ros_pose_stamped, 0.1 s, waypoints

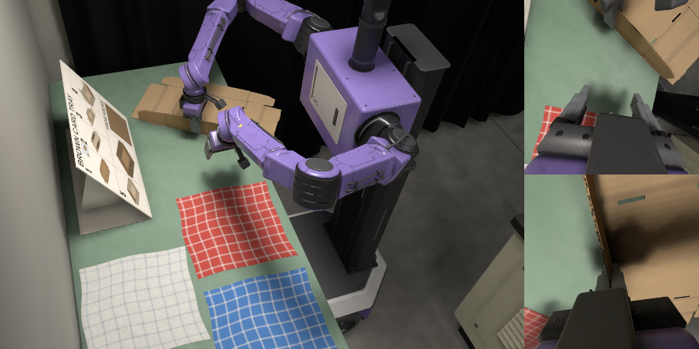R 440 -238 26, 0 0 -100, -53 -85 0, 7. L 409 -54 96, 1 -43 -90, -100 -3 0, 76. Base. Camera 706 937 1185, -26 -60 -75, -94 33 7
right_pose: {position: {x: 0.4400, y: -0.2377, z: 0.0262}, orientation: {x: -0.960, y: 0.278, z: 0.002, w: 0.002}}
right_gripper: {position: 0.0067}
left_pose: {position: {x: 0.4086, y: -0.0537, z: 0.0964}, orientation: {x: 0.700, y: -0.678, z: 0.159, w: 0.157}}
left_gripper: {position: 0.0760}
base: {forward: 0.0000, left: 0.0000, turn_left: 0.000}

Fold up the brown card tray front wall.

right_pose: {position: {x: 0.4539, y: -0.2501, z: 0.0261}, orientation: {x: -0.931, y: 0.365, z: 0.002, w: 0.002}}
right_gripper: {position: 0.0057}
left_pose: {position: {x: 0.4087, y: -0.0542, z: 0.0961}, orientation: {x: 0.699, y: -0.681, z: 0.154, w: 0.152}}
